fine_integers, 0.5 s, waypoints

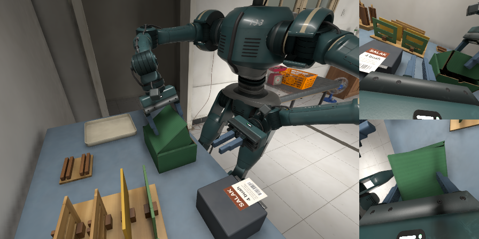R 482 22 125, -16 29 -94, 94 -26 -24, 85. L 434 199 122, 96 -21 -17, -20 -98 9, 18. Base. Camera 768 414 444, -55 -65 -52, -76 65 0
48211,2219,12472,-22582,-16673,-590,8504,43450,19889,12239,22602,-1438,18876,1791,0,0,0

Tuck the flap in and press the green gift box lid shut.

47495,2301,10672,-23643,-17867,-2594,8281,43450,19889,12239,22632,-1482,18893,1693,7,9,1
